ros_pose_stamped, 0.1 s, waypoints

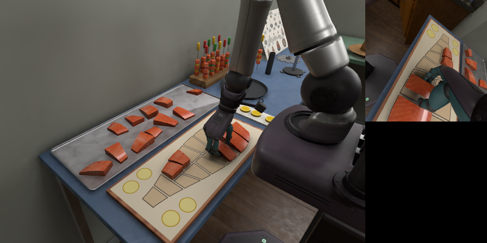R 295 12 38, -5 -27 -96, 16 95 -27, 46, tips 15 16 124, 23 78 125, 7 78 125, -10 41 64, -22 39 59. Base. Camera 21 580 571, 51 -64 -57, -77 -63 2
pose: {position: {x: 0.2946, y: 0.0119, z: 0.0384}, orientation: {x: -0.082, y: -0.987, z: 0.138, w: 0.013}}
gripper: {position: 0.0464}
thumb: {thumb_x: 0.0145, thumb_y: 0.0164, thumb_z: 0.1244}
index: {index_x: 0.0232, index_y: 0.0779, index_z: 0.1251}
middle: {middle_x: 0.0067, middle_y: 0.0777, middle_z: 0.1252}
ring: {ring_x: -0.0095, ring_y: 0.0407, ring_z: 0.0644}
little: {little_x: -0.0215, little_y: 0.0391, little_z: 0.0593}
base: {forward: 0.0000, left: 0.0000, turn_left: 0.000}

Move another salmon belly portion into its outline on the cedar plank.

pose: {position: {x: 0.2942, y: -0.0013, z: 0.0438}, orientation: {x: -0.065, y: -0.971, z: 0.231, w: 0.011}}
gripper: {position: 0.0473}
thumb: {thumb_x: 0.0147, thumb_y: 0.0162, thumb_z: 0.1245}
index: {index_x: 0.0242, index_y: 0.0800, index_z: 0.1251}
middle: {middle_x: 0.0066, middle_y: 0.0776, middle_z: 0.1255}
ring: {ring_x: -0.0095, ring_y: 0.0407, ring_z: 0.0661}
little: {little_x: -0.0213, little_y: 0.0391, little_z: 0.0594}
base: {forward: 0.0000, left: 0.0002, turn_left: 0.000}
